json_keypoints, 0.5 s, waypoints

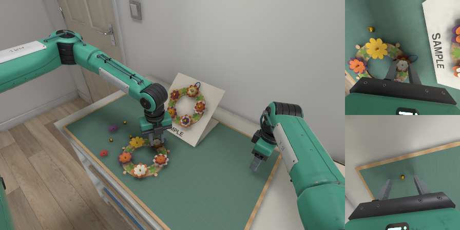R 744 -263 49, 0 0 -100, -100 -4 0, 64. L 548 56 44, 0 1 -100, 91 -42 0, 32. Base. Camera 266 -315 574, 53 54 -65, 72 -70 1
{"right": {"points": [743.4, -263.3, 169.2, 785.6, -261.6, 49.2, 701.6, -264.7, 49.1]}, "left": {"points": [547.4, 55.6, 164.5, 571.4, 45.3, 44.5, 524.3, 67.2, 44.5]}, "base": [0.0, 0.0, 0.000]}

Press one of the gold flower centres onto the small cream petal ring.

{"right": {"points": [743.6, -263.3, 169.0, 785.7, -261.8, 49.0, 701.8, -264.8, 48.9]}, "left": {"points": [545.8, 58.8, 168.6, 572.4, 47.6, 48.6, 519.7, 71.6, 48.7]}}
